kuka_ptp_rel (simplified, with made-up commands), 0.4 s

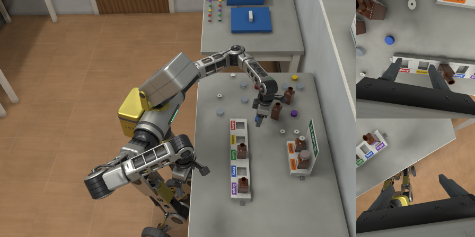R joints 1 122 34 118 -45 101 -138, 281 -290 326, 0 0 -100, 0 -100 0, 110. L joints 93 50 -85 99 -81 100 -119, 434 228 143, -11 -3 -99, 18 -98 0, 66. Torso joints 395. Base. Camera 588 -893 1469, -30 58 -76, 92 37 -8

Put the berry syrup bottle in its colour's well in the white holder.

R: PTP_REL {A1 -0.05, A2 -0.14, A3 -0.10, A4 0.21, A5 -0.16, A6 -0.15, A7 0.06}
L: PTP_REL {A1 -1.00, A2 15.75, A3 0.17, A4 0.38, A5 -5.18, A6 -1.57, A7 -18.76}
SET_torso({t1 1.4})
